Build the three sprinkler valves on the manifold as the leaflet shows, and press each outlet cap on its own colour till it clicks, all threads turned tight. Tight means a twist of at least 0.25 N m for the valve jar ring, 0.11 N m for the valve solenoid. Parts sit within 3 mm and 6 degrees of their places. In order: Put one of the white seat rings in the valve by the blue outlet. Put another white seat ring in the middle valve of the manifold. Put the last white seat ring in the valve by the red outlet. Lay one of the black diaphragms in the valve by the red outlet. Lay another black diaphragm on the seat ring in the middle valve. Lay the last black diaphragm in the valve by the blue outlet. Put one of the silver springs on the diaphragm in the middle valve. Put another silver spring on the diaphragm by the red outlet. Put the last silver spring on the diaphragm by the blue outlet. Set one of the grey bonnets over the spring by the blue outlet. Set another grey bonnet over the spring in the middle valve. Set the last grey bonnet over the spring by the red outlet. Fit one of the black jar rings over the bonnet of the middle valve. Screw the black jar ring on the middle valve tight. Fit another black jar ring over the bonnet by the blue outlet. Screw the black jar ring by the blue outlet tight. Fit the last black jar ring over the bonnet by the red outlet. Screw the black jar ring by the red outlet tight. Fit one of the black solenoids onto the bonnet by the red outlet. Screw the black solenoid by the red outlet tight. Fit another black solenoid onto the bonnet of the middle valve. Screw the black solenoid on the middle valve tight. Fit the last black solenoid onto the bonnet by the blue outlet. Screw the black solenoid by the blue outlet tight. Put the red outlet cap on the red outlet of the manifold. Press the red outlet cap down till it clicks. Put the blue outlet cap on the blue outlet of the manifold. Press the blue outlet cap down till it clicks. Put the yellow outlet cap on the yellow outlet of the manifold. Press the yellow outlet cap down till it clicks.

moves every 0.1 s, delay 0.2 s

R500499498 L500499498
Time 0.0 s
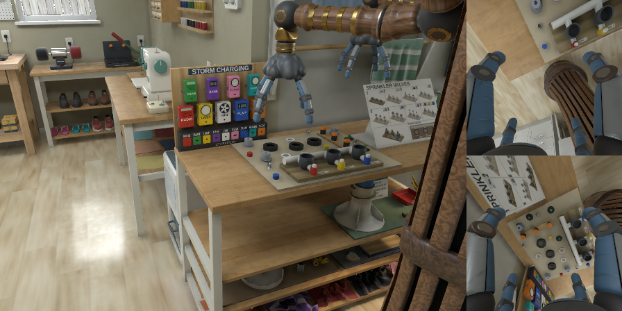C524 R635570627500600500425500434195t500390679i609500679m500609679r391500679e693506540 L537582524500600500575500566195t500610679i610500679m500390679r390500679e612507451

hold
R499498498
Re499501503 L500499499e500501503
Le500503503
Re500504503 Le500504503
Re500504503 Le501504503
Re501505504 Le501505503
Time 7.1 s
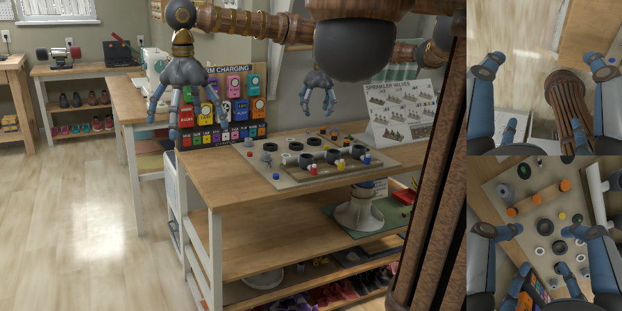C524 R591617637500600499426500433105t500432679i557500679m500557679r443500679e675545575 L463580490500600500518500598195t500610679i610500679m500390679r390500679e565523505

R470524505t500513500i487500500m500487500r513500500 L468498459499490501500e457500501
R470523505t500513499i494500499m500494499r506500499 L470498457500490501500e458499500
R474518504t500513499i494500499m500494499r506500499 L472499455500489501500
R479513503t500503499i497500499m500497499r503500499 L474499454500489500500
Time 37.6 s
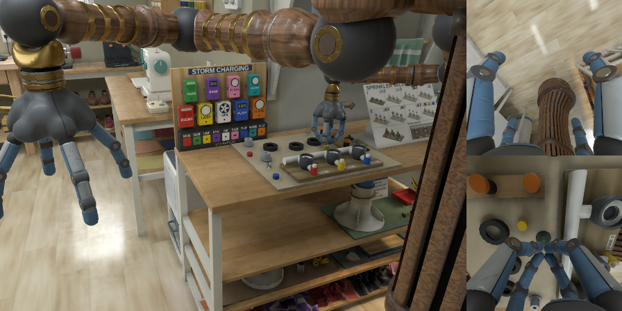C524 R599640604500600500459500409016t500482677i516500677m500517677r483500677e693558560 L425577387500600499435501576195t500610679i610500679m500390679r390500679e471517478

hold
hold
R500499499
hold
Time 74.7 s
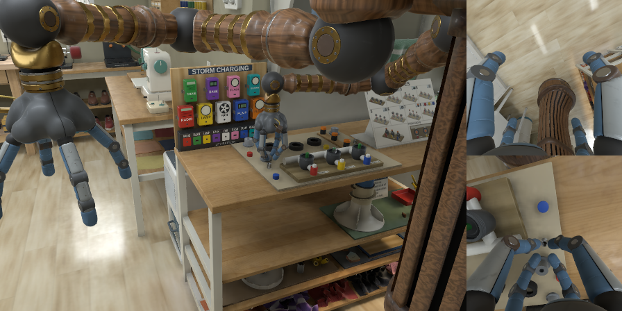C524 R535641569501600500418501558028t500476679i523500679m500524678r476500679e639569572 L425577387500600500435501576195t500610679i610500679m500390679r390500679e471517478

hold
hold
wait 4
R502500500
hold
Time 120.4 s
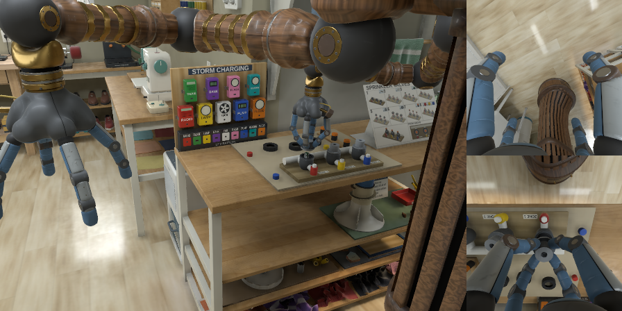C524 R570624560500600500408500540030t500475678i524500679m500525679r475500678e673562569 L425577387500600500435501576195t500610679i610500679m500390679r390500679e471517478

R500511499
R501508499
R501505499
R500503499
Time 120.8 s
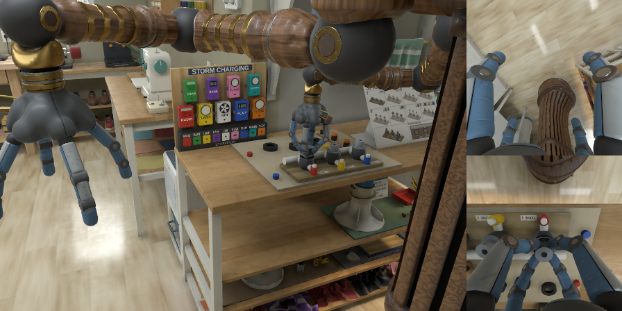C524 R569630560501600500408501540030t500475678i524500679m500525679r475500678e673565568 L425577387500600500435501576195t500610679i610500679m500390679r390500679e471517478

R500501499
R500500499
hold
hold
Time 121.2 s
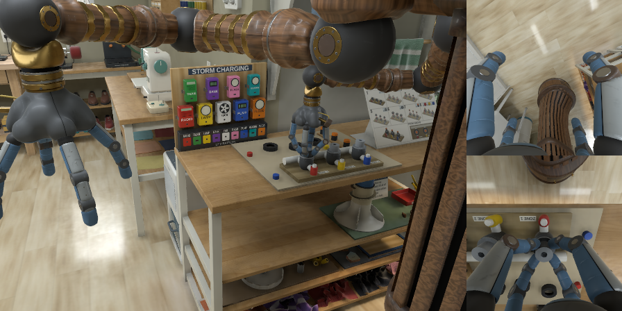C524 R569632560500600500408500540030t500475678i524500679m500525679r475500678e673565567 L425577387500600500435501576195t500610679i610500679m500390679r390500679e471517478

Rt500505498i492500497m500493497r507500497
Rt500499500i499500500m500499500r501500500
Ri501500500m500501500r499500500
Rt500499500i502500500m500502500r499500500
Rt500498499i502500499m500502499r498500499
Rt500497499i503500499m500503499r497500499
Rt500495500i506500500m500505500r495500500
Ri505500500
Rr498500501
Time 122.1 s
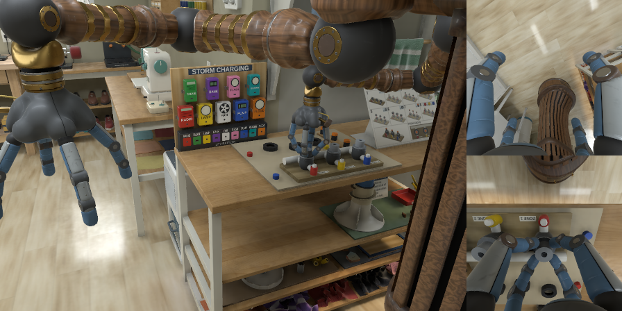C524 R569632560500600500408500540036t500472678i527500679m500528678r472500678e673566567 L425577387500600500435501576195t500610679i610500679m500390679r390500679e471517478

hold
hold
R501498499
R501495499
R500491499
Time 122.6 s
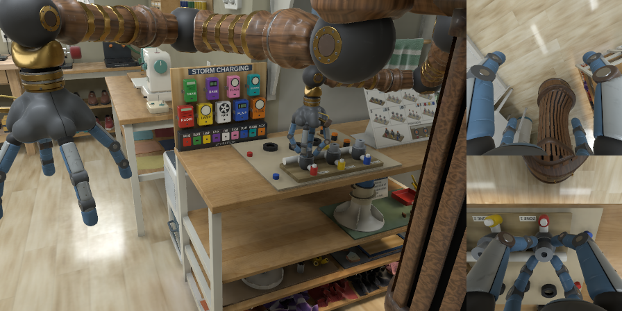C524 R569632560500600500408500540045t500468679i532500679m500532679r468500679e673566567 L425577387500600500435501576195t500610679i610500679m500390679r390500679e471517478

R500485501500499500500t500494500i506500500m500505500r494500500
R500478505500497500500t500489500i511500500m500511500r489500500e498486508
R501478516500496500500t500485500i515500500m500515500r485500500e499482509
R501485533500495500500r488500500e500482508
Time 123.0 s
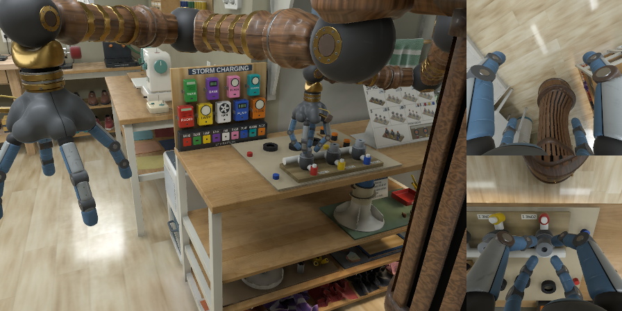C524 R569627561500600500408500538050t500465679i535500679m500534679r466500679e673564568 L425577387500600500435501576195t500610679i610500679m500390679r390500679e471517478

R502495544500494500500e500485507
R502501548500494500500
R501506548500494500500
R501510547501494500500
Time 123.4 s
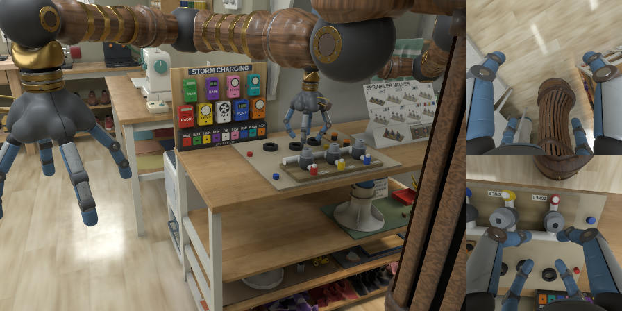C524 R570623576501600500405501530076t500452679i548500679m500547679r452500679e673556571 L425577387500600500435501576195t500610679i610500679m500390679r390500679e471517478

R501513545501494501500
R501515544501494501500e490496505
R502518543501494500500
R502520543501494500500
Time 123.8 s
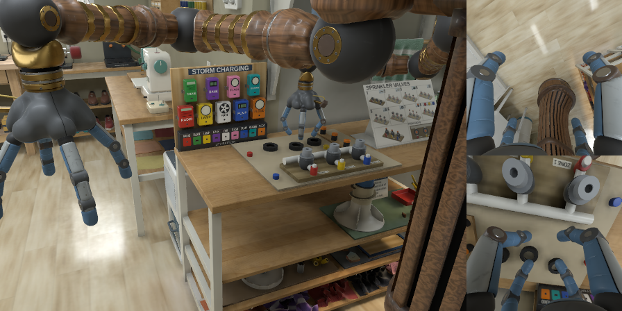C524 R570627595500600499403501522076t500452679i548500679m500548679r452500679e671554573 L425577387500600500435501576195t500610679i610500679m500390679r390500679e471517478

R501521537502494500500
R501520528502494500500
R500517518501494501500
R500514509501495501500
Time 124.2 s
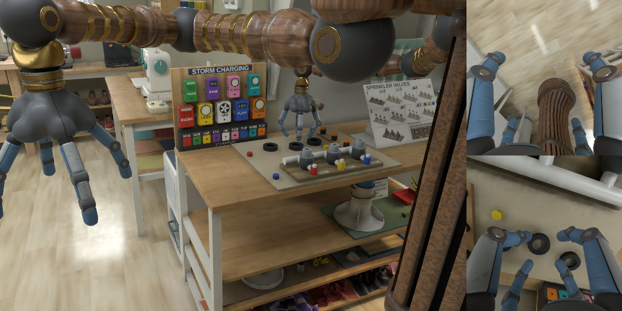C524 R570635614501600499401501513076t500452679i548500679m500548679r452500679e666553575 L425577387500600499435501576195t500610679i610500679m500390679r390500679e471517478

R500510503502496500500
R500505500
R500501500501499500500
hold
